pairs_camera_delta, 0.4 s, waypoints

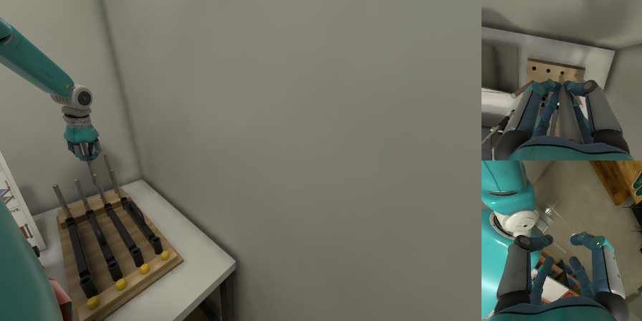R 117 -89 -489, 13 96 26, -68 28 -68, 40, tips 0 -27 123, 27 0 123, 0 27 123, -27 0 123. L -533 -11 626, -24 82 52, -17 -56 81, 6, tips 0 12 122, 9 0 121, 0 -7 120, -9 0 121. Base. Head 43 23. Camera 437, 0 -92 -39

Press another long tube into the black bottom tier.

R: position x=+0 y=+0 z=+0 grip=+1 index index_x=+0 index_y=+0 index_z=+0 middle middle_x=+0 middle_y=+0 middle_z=+0 ring ring_x=+0 ring_y=+0 ring_z=+0 | L: position x=+2 y=-67 z=-47 rotation rx=+0.1 ry=-15.2 rz=-6.4 grip=-6 thumb thumb_x=+0 thumb_y=-36 thumb_z=-35 index index_x=-41 index_y=+0 index_z=-51 middle middle_x=+0 middle_y=+38 middle_z=-46 ring ring_x=+40 ring_y=+0 ring_z=-50 | base forward=+0 left=+0 turn_left=+0.0 | head pan=-0.1 tilt=+0.0
